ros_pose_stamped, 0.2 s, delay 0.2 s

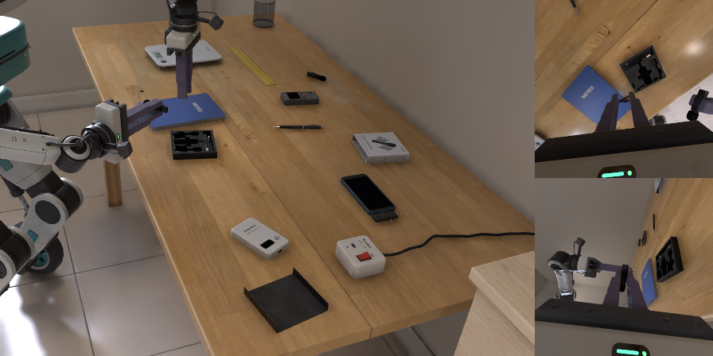R 545 -20 144, 26 97 0, 0 0 -100, 14. L 552 134 122, 0 0 -100, 10 -100 0, 25. Base. Camera 1112 -1184 817, -20 81 -55, 96 28 7
right_pose: {position: {x: 0.5453, y: -0.0197, z: 0.1436}, orientation: {x: -0.702, y: 0.092, z: -0.090, w: 0.701}}
right_gripper: {position: 0.0141}
left_pose: {position: {x: 0.5525, y: 0.1338, z: 0.1219}, orientation: {x: -0.999, y: -0.050, z: 0.002, w: 0.002}}
left_gripper: {position: 0.0250}
base: {forward: 0.0000, left: 0.0000, turn_left: 0.000}

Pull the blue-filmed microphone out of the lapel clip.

right_pose: {position: {x: 0.5458, y: -0.0195, z: 0.1438}, orientation: {x: -0.702, y: 0.091, z: -0.090, w: 0.701}}
right_gripper: {position: 0.0001}
left_pose: {position: {x: 0.5593, y: 0.0964, z: 0.1032}, orientation: {x: -0.940, y: 0.341, z: -0.001, w: 0.001}}
left_gripper: {position: 0.0000}
